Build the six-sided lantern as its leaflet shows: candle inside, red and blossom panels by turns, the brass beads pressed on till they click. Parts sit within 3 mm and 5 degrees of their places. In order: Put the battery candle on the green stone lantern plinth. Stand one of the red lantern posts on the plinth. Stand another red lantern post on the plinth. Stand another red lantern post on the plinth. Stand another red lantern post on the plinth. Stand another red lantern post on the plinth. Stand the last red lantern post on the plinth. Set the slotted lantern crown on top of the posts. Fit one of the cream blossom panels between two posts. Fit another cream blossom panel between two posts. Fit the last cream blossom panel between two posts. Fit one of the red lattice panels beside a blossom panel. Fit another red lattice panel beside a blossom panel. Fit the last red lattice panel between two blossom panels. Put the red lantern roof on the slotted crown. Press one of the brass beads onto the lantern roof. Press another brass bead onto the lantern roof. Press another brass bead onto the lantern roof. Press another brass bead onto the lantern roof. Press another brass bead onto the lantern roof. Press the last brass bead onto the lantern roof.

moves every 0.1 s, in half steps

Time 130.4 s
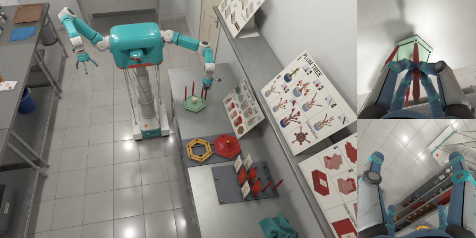C554 R327795584500600501599500517126t500427623i572500623m500572623r428500623e295732648 L555840570500600500557500418008t500510622i511500622m500489622r490500622e550797641

Li478504486r521504487
Li478504486r521504487
Li478504486r521504487
Li478504486r521504487
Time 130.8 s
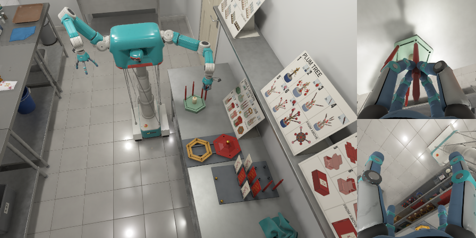C554 R326795584500600501599500517126t500427623i572500623m500572623r428500623e295732648 L555840570500600500557500418008t500510622i511500622m500489622r490500622e550797641

Li478504486r521504487
Li478504486r521504487
Li478504486r521504487
Li478504486r521504487
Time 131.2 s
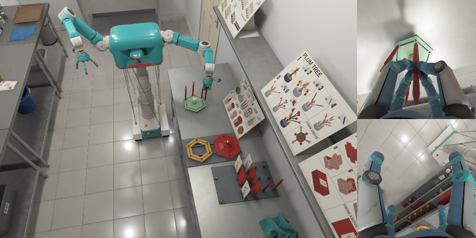C554 R326795584500600501599500517126t500427623i572500623m500572623r428500623e295732648 L555840570500600500557500418008t500510622i511500622m500489622r490500622e550797641

L500506503i478504486r521504487
L498526504500500503500i478504486r521504487
L496546505i478504486r521504487
L496554505500500503500i478504486r521504487
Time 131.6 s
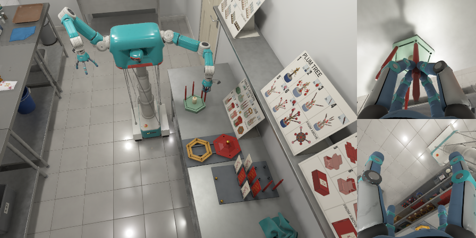C554 R327795584500600501599500517126t500427623i572500623m500572623r428500623e295732648 L555848571499600500557501418008t500510622i511500622m500489622r490500622e550799642

L498550504i478504486r521504487
L500540503498500501500i478504486r521504487
L498528501i478504486r521504487
Li478504486r521504487
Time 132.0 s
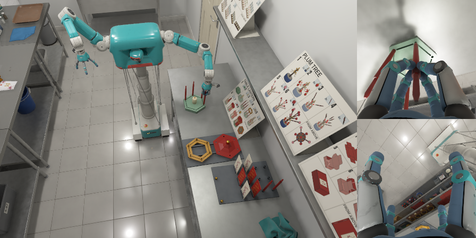C554 R327795584500600501599500517126t500427623i572500623m500572623r428500623e295732648 L555856571498600499557501418008t500510622i511500622m500489622r490500622e550804643

L500500503i478504486r521504487
Li478504486r521504487
Li478504486r521504487
Li478504486r521504487
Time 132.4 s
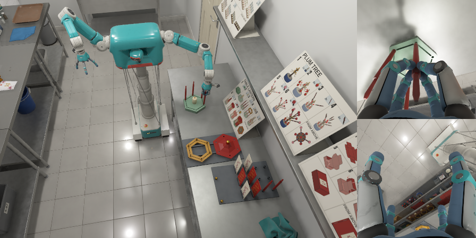C554 R327795584500600501599500517126t500427623i572500623m500572623r428500623e295732648 L555856571498600499557501418008t500510622i511500622m500489622r490500622e550804643

L500500500i478504486r521504487
L501502502i478504486r521504487
L500502503i478504486r521504487
L500502503i478504486r521504487
